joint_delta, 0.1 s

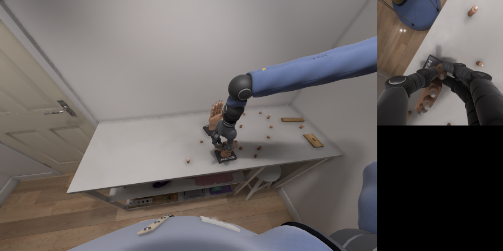R joints 107 40 -117 135 -68 -1 141, 528 -164 1005, -2 3 -100, 76 65 0, 6, tips 0 -16 176, 15 13 179, -15 13 178. Torso joints 793. Base. Camera 135 -3 1607, 67 3 -75, 4 -100 0

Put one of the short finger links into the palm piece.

R497500499499501496498494t500503499i500498499m500497499 B500500500
